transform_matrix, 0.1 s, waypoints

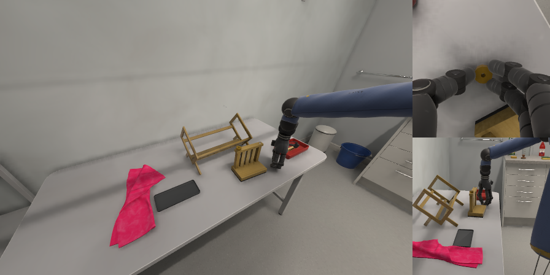R 847 -204 23, 0 1 -100, -100 1 0, 16, tips 0 -20 176, 15 19 178, -15 18 177. Base. Camera 143 20 596, 81 23 -54, 27 -96 0
matrix: -0.012 -1.000 -0.001 0.847 -1.000 0.012 0.006 -0.204 -0.006 0.001 -1.000 0.023; gripper: 0.016; thumb: 0.000 -0.020 0.176; index: 0.015 0.019 0.178; middle: -0.015 0.018 0.177
base: 0.000 0.000 0.000

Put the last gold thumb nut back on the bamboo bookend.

matrix: 0.312 -0.950 -0.011 0.846 -0.923 -0.305 0.233 -0.202 -0.225 -0.062 -0.972 0.078; gripper: 0.001; thumb: 0.000 -0.015 0.174; index: 0.015 0.014 0.176; middle: -0.015 0.015 0.176
base: 0.000 0.000 0.001
